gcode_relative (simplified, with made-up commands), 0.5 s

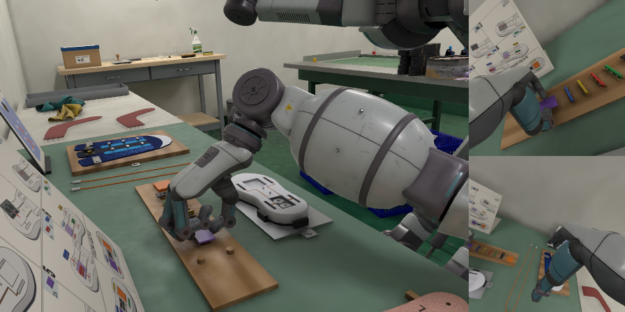R 654 -171 439, 0 0 -100, 100 0 0, 119, tips 21 -14 152, 30 130 154, 6 130 155. L 728 200 17, 2 0 -100, -97 -25 -2, 12, tips 24 -34 133, 26 -79 135, 9 -54 91. Camera 795 776 351, -21 -92 -32, -97 24 -7

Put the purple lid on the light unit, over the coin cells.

T2 G91 G1 X-24.4 Y-7.4 Z29.1 A0.0 B0.0 C0.0 S0.0
T2 M100 (thumb) 0.3 -2.0 -0.7
T2 M100 (index) -0.2 1.8 0.2
T2 M100 (middle) 0.0 -0.6 -5.8
